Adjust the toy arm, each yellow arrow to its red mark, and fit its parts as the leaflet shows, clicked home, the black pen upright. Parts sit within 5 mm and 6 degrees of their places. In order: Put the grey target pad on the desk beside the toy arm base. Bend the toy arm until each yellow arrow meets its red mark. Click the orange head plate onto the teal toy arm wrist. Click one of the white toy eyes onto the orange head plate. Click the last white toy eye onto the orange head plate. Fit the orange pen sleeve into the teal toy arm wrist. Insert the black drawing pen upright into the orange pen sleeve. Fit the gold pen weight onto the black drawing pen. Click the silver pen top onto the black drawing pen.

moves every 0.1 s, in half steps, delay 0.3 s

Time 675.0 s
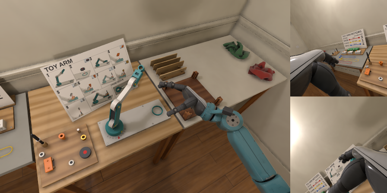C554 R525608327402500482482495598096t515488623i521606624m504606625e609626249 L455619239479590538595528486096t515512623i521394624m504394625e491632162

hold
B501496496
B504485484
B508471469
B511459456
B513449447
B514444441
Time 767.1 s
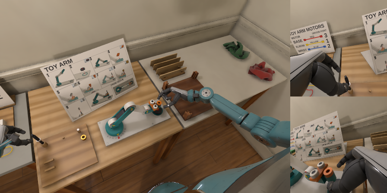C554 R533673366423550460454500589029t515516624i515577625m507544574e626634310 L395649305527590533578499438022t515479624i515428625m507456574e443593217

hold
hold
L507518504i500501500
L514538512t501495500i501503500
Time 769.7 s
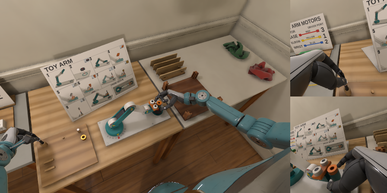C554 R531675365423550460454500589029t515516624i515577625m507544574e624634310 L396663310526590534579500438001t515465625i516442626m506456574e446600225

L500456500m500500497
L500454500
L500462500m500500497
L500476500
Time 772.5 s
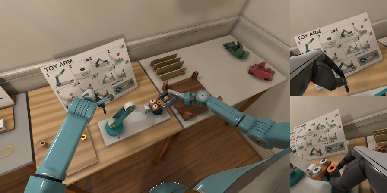C554 R531674365423549460454500589011t515527624i515563625m507544569e625634310 L467647349533590527562500422000t515464624i516443626m507456564e455605246

L600476534500510500500
Rt502514497m500500497 L601478528500510500500
L603482522500510500500
L605484518500510500500
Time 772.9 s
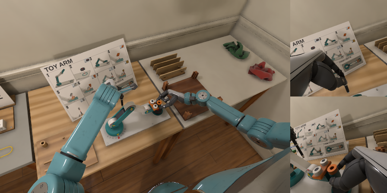C554 R531674365423549460454500589011t515527624i515563625m507544566e625634310 L484642357535591524557500418000t515464624i516443626m507456564e460605255

Rm500501499 L607486515502508501500e544500544
L606488512501508498500e545498542
L598496510501508498500
L583506508500508500500
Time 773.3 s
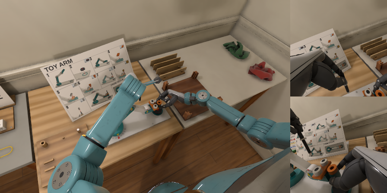C554 R531674365423549460454500589011t515527624i515563625m507544563e625634310 L509638362537591521551500414000t515464624i516443626m507456564e471606267

L551520504
L520526502500502500500
L503522499
L500512500
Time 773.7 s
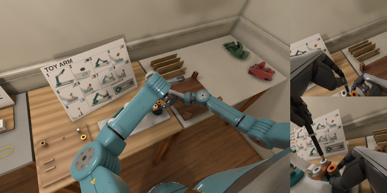C554 R531674365423549459454500589012t515527624i515563625m507545563e625634310 L526637364538590520547500411000t515464624i516443626m507456564e479607272

hold
hold
Lt502487496m500499499
hold
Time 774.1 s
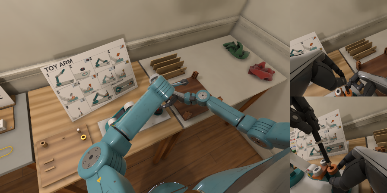C554 R531674365423549460454500589011t515527624i515563625m507545563e625634310 L529642364538590520546500411000t515464624i516443626m507456564e481609272

hold
L499506497503500502500
L498516496508500502500
L499528495
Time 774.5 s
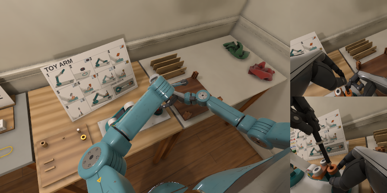C554 R531674365423549459454500589011t515527624i515563625m507545563e625634310 L529642364538590520546500411000t516464624i516443626m507455563e481609272

L499534497504500500500
L500540500
L501544498
L503544499e507510495
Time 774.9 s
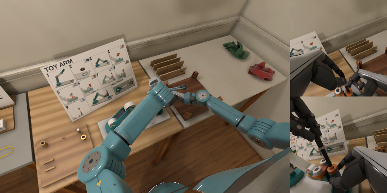C554 R531674365423549460454500589011t515527624i515563625m507545563e625634310 L529645364537590523546504411000t516464624i516443626m507455563e481611270

L500542500
L499534502
L500526500
L500518500
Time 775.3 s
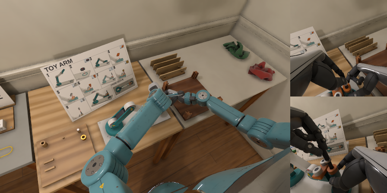C554 R531674365423549460454500589011t515527624i515563625m507545563e625634310 L529655364537590524546505411000t516464624i516443626m507455563e482615268

L498516499
L500510500
hold
hold
